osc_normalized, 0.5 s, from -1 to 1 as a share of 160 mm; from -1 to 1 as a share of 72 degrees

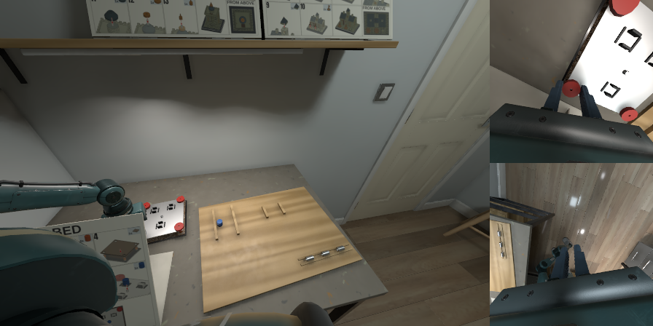R 286 -467 281, 0 -1 -100, -50 -87 1, 12. L 291 496 45, -1 0 -100, 76 -65 0, 33. Base. Camera 112 29 583, 77 27 -58, 33 -94 0

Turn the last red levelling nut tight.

[0.000, 0.000, 0.000, 0.000, 0.000, 0.000, 0.78, -0.003, 0.000, -0.001, -0.002, -0.002, -0.553, 0.58, 0.000, 0.000, 0.000]
